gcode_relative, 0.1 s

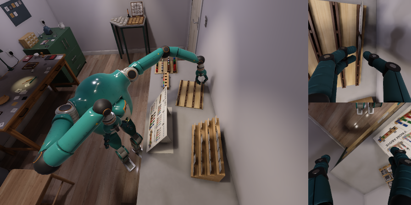R 352 -119 366, 0 0 -100, 0 100 0, 126, tips 0 -75 146, 12 74 147, -12 74 147. L 337 766 99, 18 9 -98, 86 48 20, 14, tips 0 16 145, 12 -15 146, -12 -15 147. Base. Camera 779 -223 1041, -49 43 -76, 73 68 -8

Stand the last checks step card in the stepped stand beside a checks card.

T2 G91 G1 X1.7 Y0.6 Z-6.7 A0.0 B0.0 C0.0 S9.3
T2 M100 (thumb) 0.0 -4.2 0.0
T2 M100 (index) 0.0 3.4 -0.3
T2 M100 (middle) 0.0 4.3 -0.1
